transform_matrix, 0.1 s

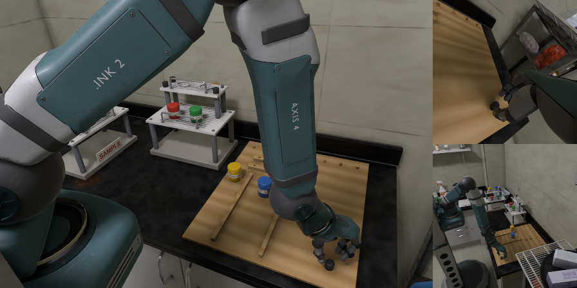R 306 -411 50, 0 0 -100, 49 -87 -1, 28, tips 15 24 124, 23 68 126, 6 68 126. Base. Camera -147 -313 601, 81 24 -53, 25 -97 -6
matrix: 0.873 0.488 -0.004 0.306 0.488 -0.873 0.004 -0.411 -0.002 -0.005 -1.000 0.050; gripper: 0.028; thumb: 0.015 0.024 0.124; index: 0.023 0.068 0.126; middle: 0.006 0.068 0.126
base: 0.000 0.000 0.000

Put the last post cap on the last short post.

matrix: 0.872 0.490 -0.001 0.305 0.490 -0.872 0.004 -0.412 0.001 -0.004 -1.000 0.035; gripper: 0.020; thumb: 0.015 0.029 0.124; index: 0.023 0.062 0.126; middle: 0.006 0.062 0.126
